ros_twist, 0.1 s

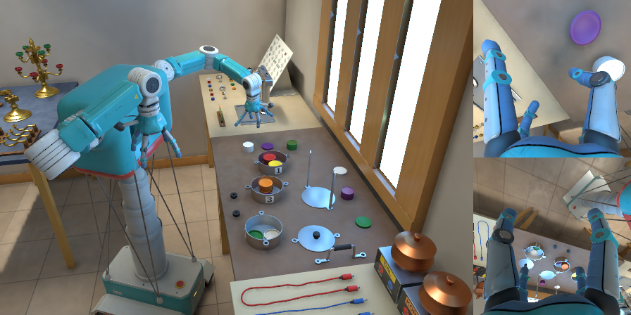R 314 -301 1162, 0 0 -100, 0 100 0, 126, tips 0 -73 123, 72 0 123, 0 72 123, -72 0 123. L 406 477 880, 2 15 -99, 61 -79 -11, 70, tips 0 42 123, 90 0 114, 0 -41 123, -95 0 110. Base. Camera 843 -1165 1761, -26 80 -54, 96 29 -3

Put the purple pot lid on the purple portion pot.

right_twist: {linear: {x: 0.000, y: 0.000, z: 0.000}, angular: {x: 0.00, y: 0.00, z: 0.00}}
right_gripper: {position: 0.126}
right_thumb: {thumb_x: 0.000, thumb_y: 0.000, thumb_z: 0.000}
right_index: {index_x: 0.000, index_y: 0.000, index_z: 0.000}
right_middle: {middle_x: 0.000, middle_y: 0.000, middle_z: 0.000}
right_ring: {ring_x: 0.000, ring_y: 0.000, ring_z: 0.000}
left_twist: {linear: {x: 0.091, y: -0.075, z: -0.039}, angular: {x: -0.16, y: -0.02, z: 0.51}}
left_gripper: {position: 0.070}
left_thumb: {thumb_x: 0.000, thumb_y: 0.000, thumb_z: 0.000}
left_index: {index_x: 0.000, index_y: 0.000, index_z: 0.000}
left_middle: {middle_x: 0.000, middle_y: 0.000, middle_z: 0.000}
left_ring: {ring_x: 0.000, ring_y: 0.000, ring_z: 0.000}
cmd_vel: {linear: {x: -0.007, y: 0.000}, angular: {z: 0.00}}
